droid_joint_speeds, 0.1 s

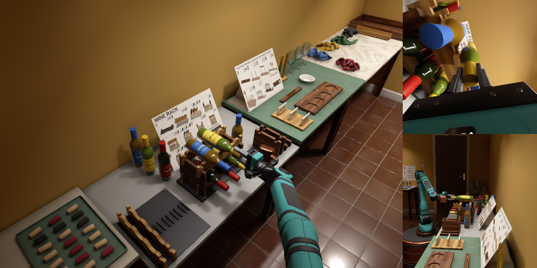R joints 50 -21 137 108 56 -29, 501 -254 242, 100 4 -1, 2 -4 100, 29. Base. Camera -64 462 1085, 57 -52 -64, -66 -75 1

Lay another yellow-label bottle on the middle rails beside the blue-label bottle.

[0.01, 0.04, 0.07, 0.06, 0.05, -0.12, 0.99, 0.000, 0.000, 0.00]
